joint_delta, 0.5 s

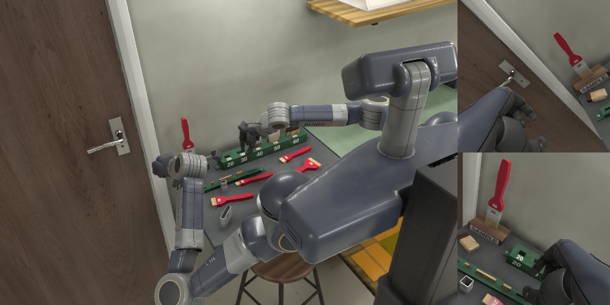R joints 10 82 -84 76 46 -68 73, 606 54 126, 7 19 -98, 100 2 7, 7, tips 15 30 124, 15 62 125, 6 43 75, -10 40 66, -22 39 59. L joints 73 58 -65 114 35 -76 27, 526 347 183, 31 11 -94, -94 -11 -32, 16, tips 15 -25 124, 15 -69 125, 7 -43 74, -10 -40 66, -21 -39 59. Torso joints 521. Base. Camera -401 527 959, 74 -30 -60, -42 -90 -7

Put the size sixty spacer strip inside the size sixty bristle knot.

R358446499316494582516501t500500500i499501500m500500499r500500500l500500500 L580479493513520537435499t500500500i500500500m500500500r500500500l500500500 T499 B500500500
